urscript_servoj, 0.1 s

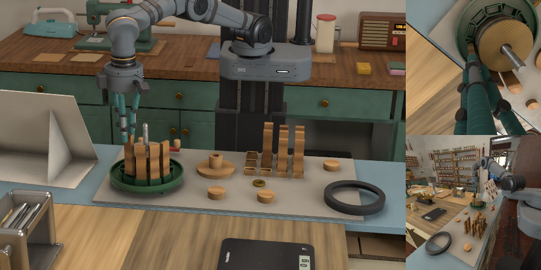R joints -2 40 58 47 -26 89 26, 607 -303 173, 0 0 -100, -100 1 0, 14. Torso joints 855. Camera 2239 97 894, -91 -11 -40, -12 99 1
servoj([-0.0300, 0.6973, 1.0098, 0.8249, -0.4593, 1.5527, 0.4624])
rq_move(226)
set_torso([0.855])

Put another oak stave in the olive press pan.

servoj([-0.0326, 0.7008, 1.0162, 0.8275, -0.4512, 1.5434, 0.4597])
rq_move(238)
